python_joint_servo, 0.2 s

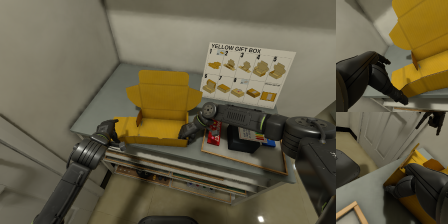R joints 62 31 -96 72 115 -53 -71, 464 -89 776, -15 -2 -99, -12 99 0, 2, tips 16 37 103, 17 53 105, 3 51 103, -11 49 101, -23 48 91. L joints -10 26 -13 131 -4 -64 45, 451 203 891, 34 -11 -94, -93 -22 -31, 61, tips 13 11 103, 13 -89 104, 5 -36 62, -8 -34 55, -18 -33 50. Torso joints 757. Base. Camera 127 -1 1422, 63 0 -78, 0 -100 0
right.servo_j([1.087, 0.544, -1.674, 1.250, 2.005, -0.926, -1.248])
right.gripper.move(0.002)
right.move_thumb(0.016, 0.037, 0.103)
right.move_index(0.017, 0.053, 0.105)
right.move_middle(0.003, 0.051, 0.103)
right.move_ring(-0.011, 0.049, 0.101)
right.move_little(-0.023, 0.048, 0.091)
left.servo_j([-0.176, 0.455, -0.232, 2.292, -0.078, -1.117, 0.784])
left.gripper.move(0.061)
left.move_thumb(0.013, 0.011, 0.103)
left.move_index(0.013, -0.089, 0.104)
left.move_middle(0.005, -0.036, 0.062)
left.move_ring(-0.008, -0.034, 0.055)
left.move_little(-0.018, -0.033, 0.050)
torso.move(0.757)
base.move(0.000, 0.000, 0.000)

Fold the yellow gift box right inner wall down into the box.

right.servo_j([1.088, 0.537, -1.675, 1.241, 2.007, -0.933, -1.244])
right.gripper.move(0.000)
right.move_thumb(0.019, 0.074, 0.076)
right.move_index(0.017, 0.029, 0.093)
right.move_middle(0.004, 0.041, 0.099)
right.move_ring(-0.010, 0.045, 0.099)
right.move_little(-0.022, 0.048, 0.091)
left.servo_j([-0.178, 0.457, -0.229, 2.291, -0.076, -1.115, 0.785])
left.move_middle(0.006, -0.036, 0.062)
base.move(0.013, -0.046, 0.084)
